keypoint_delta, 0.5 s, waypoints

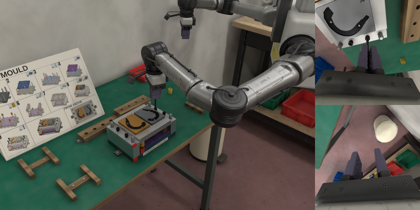R 151 567 1499, 0 100 0, -3 0 100, 31. L -5 603 960, 2 100 1, -31 0 95, 6. Base. Camera 754, 0 56 83, 100 -1 0

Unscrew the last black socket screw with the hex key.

R500500500 L502500499484501481508501523 B500500500
